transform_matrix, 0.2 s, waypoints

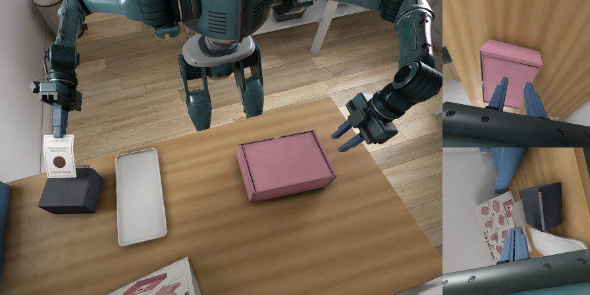R 327 -552 166, 88 -26 -39, -38 9 -92, 0. L 564 131 166, -4 -33 -94, 100 -9 -1, 30. Base. Camera 796 -254 724, -48 14 -87, 29 96 -1
right matrix: -0.274 -0.383 0.882 0.327 -0.962 0.089 -0.260 -0.552 0.021 -0.920 -0.393 0.166; gripper: 0.000
left matrix: 0.078 0.996 -0.041 0.564 0.941 -0.088 -0.328 0.131 -0.330 -0.013 -0.944 0.166; gripper: 0.030
base: 0.000 0.000 0.000

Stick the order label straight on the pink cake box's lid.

right matrix: -0.273 -0.407 0.872 0.319 -0.962 0.097 -0.256 -0.549 0.019 -0.908 -0.418 0.192
left matrix: 0.079 0.996 -0.041 0.564 0.941 -0.088 -0.328 0.131 -0.330 -0.013 -0.944 0.166
